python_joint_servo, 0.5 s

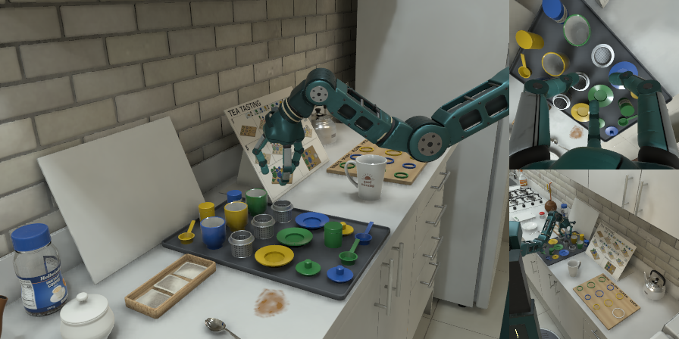R joints 30 54 73 -21 -81 -167, 578 -365 156, 0 -20 -98, -62 77 -16, 54, tips 0 -35 153, 30 17 153, -31 18 153. Torso joints 692. Base. Camera 1159 497 539, -48 -81 -34, -85 52 -5
arm.servo_j([0.526, 0.935, 1.278, -0.374, -1.422, -2.918])
arm.gripper.move(0.054)
arm.move_thumb(0.000, -0.035, 0.153)
arm.move_index(0.030, 0.017, 0.153)
arm.move_middle(-0.031, 0.018, 0.153)
torso.move(0.692)
base.move(0.000, 0.000, 0.000)

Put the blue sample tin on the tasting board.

arm.servo_j([0.525, 0.929, 1.296, -0.375, -1.432, -2.921])
arm.move_index(0.030, 0.018, 0.153)
base.move(0.096, -0.010, -0.215)
